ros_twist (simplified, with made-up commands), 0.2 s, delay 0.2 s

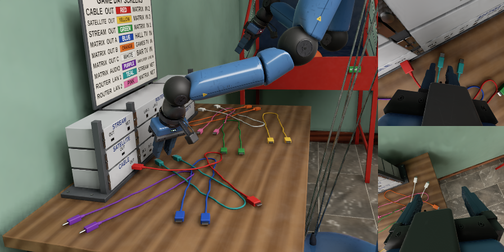R 482 -419 253, 57 -10 -82, -17 -99 0, 94. L 582 336 53, 39 -31 -87, -62 -78 0, 27. Base. Camera 168 1279 446, 31 -90 -30, -95 -31 -6

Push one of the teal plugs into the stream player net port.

right_twist: {linear: {x: 0.000, y: 0.000, z: 0.000}, angular: {x: 0.00, y: 0.00, z: 0.00}}
right_gripper: {position: 0.094}
left_twist: {linear: {x: 0.027, y: -0.022, z: -0.056}, angular: {x: 0.00, y: 0.00, z: 0.00}}
left_gripper: {position: 0.027}
cmd_vel: {linear: {x: 0.000, y: 0.000}, angular: {z: 0.00}}
